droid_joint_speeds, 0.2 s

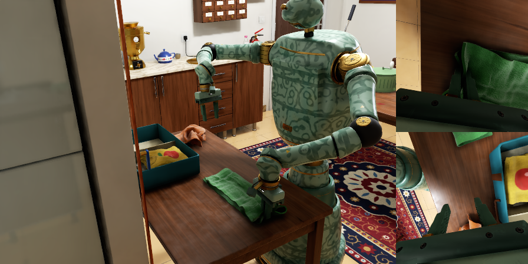R joints 97 57 -97 119 118 -91 -1, 415 -213 981, 0 16 -99, 100 -1 -1, 50. L joints 65 48 -82 84 98 -83 60, 492 295 798, 0 -8 -100, 0 -100 8, 6. Torso joints 341. Base. Camera 1121 1073 1520, -41 -83 -38, -89 46 -5

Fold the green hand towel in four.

[0.00, 0.00, 0.00, 0.00, 0.00, 0.00, 0.00, 0.54, 0.18, -0.02, -0.06, 0.18, 0.08, -0.29, 0.33, 0.94, 0.001, 0.000, 0.000, 0.00]
